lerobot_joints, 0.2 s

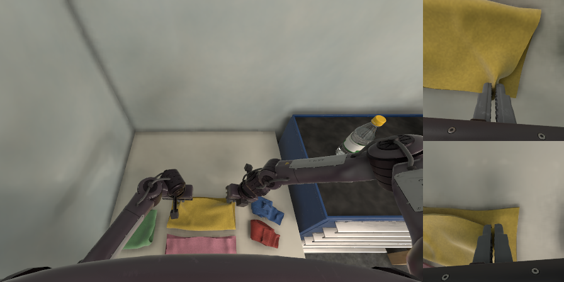R joints 64 30 -123 83 -23 -5 -40, 400 -77 841, 5 37 -93, -1 -93 -37, 3. L joints -1 13 -24 85 -32 -72 54, 403 124 844, 8 0 -100, 3 100 0, 5. Torso joints 941. Base. Head 0 54. Camera 128 -1 1641, 58 0 -81, 0 -100 0
{"right_j1.pos": 63.9, "right_j2.pos": 30.1, "right_j3.pos": -123.0, "right_j4.pos": 82.8, "right_j5.pos": -22.5, "right_j6.pos": -5.2, "right_j7.pos": -40.5, "right_grip.pos": 3, "left_j1.pos": -0.8, "left_j2.pos": 12.9, "left_j3.pos": -23.7, "left_j4.pos": 84.7, "left_j5.pos": -31.7, "left_j6.pos": -71.7, "left_j7.pos": 53.9, "left_grip.pos": 5, "t1.pos": 940.6, "forward.pos": 0.0, "left.pos": 0.0, "turn_left.pos": 0.0, "pan.pos": 0.0, "tilt.pos": 54.4}

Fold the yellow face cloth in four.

{"right_j1.pos": 63.4, "right_j2.pos": 28.4, "right_j3.pos": -122.5, "right_j4.pos": 78.9, "right_j5.pos": -23.4, "right_j6.pos": -2.2, "right_j7.pos": -40.5, "right_grip.pos": 0, "left_j1.pos": 1.2, "left_j2.pos": 12.5, "left_j3.pos": -24.6, "left_j4.pos": 81.6, "left_j5.pos": -30.9, "left_j6.pos": -70.4, "left_j7.pos": 53.0, "left_grip.pos": 6, "t1.pos": 940.5, "forward.pos": 0.1, "left.pos": 0.1, "turn_left.pos": 0.0, "pan.pos": 0.0, "tilt.pos": 54.4}
